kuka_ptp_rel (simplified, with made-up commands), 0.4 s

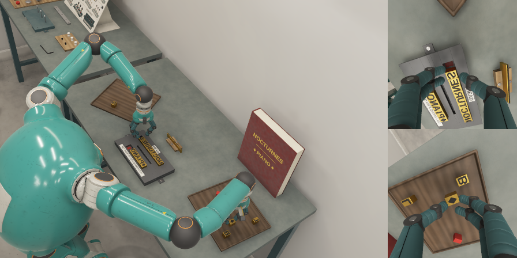R joints 88 96 -67 90 100 -85 -138, 489 -481 62, 0 -1 -100, -90 44 0, 15, tips 0 -16 145, 12 20 147, -12 12 144. L joints 131 54 -101 114 -74 69 58, 430 73 59, 0 0 -100, 92 -39 0, 27, tips 0 22 145, 12 -21 146, -12 -22 146. Torso joints 412. Base. Camera -229 -929 1336, 49 51 -71, 79 -59 12

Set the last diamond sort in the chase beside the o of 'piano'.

R: PTP_REL {A1 2.59, A2 -1.74, A3 1.55, A4 17.07, A5 -0.96, A6 -0.53, A7 18.63}
R: GRIP(0.5)
L: PTP_REL {A1 -2.85, A2 6.75, A3 0.64, A4 -2.50, A5 -0.52, A6 2.65, A7 -20.65}
L: GRIP(31.3)
